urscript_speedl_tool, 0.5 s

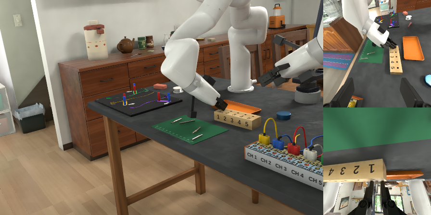R 188 390 1201, 67 67 33, -44 0 90, 14. L 315 263 999, -68 57 45, 66 22 72, 89. Camera 454, -3 31 95, 100 8 0

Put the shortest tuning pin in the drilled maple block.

speedl(in_tool([-0.009, -0.004, -0.030, 0.00, 0.07, -0.03]), a=5) # right
rq_move(198) # right
speedl(in_tool([0.000, 0.000, 0.000, 0.00, 0.00, 0.00]), a=5) # left
rq_move(0) # left
